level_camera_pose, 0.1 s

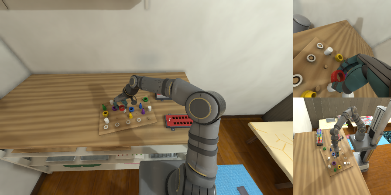R -150 510 413, 0 100 0, -100 0 8, 26, tips 13 18 104, 20 57 106, 5 58 105. Base. Camera 584, 0 72 70, 100 0 0
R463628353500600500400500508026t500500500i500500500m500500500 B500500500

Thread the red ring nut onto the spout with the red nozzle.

R478622363500600500400500507012t502521494i498488497m500490496
